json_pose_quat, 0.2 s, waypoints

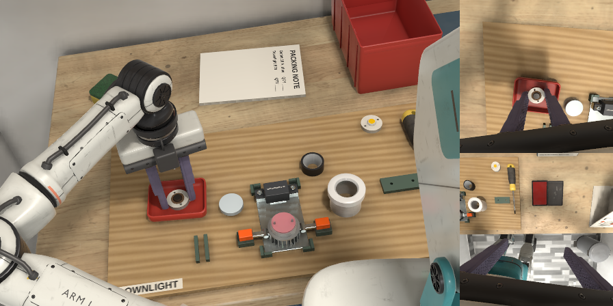R 326 -180 263, 0 0 -100, 0 -100 0, 128. L 411 374 32, -1 0 -100, 36 -93 0, 37. Camera -187 160 871, 63 12 -77, 5 -99 -11
{"right": {"position": [0.326, -0.180, 0.263], "rotation": [0.001, -1.000, 0.000, 0.000], "gripper": 0.128}, "left": {"position": [0.411, 0.374, 0.032], "rotation": [0.000, 0.983, 0.184, -0.003], "gripper": 0.037}}

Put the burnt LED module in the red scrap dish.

{"right": {"rotation": [0.001, -1.000, 0.001, 0.000]}, "left": {"gripper": 0.049}}
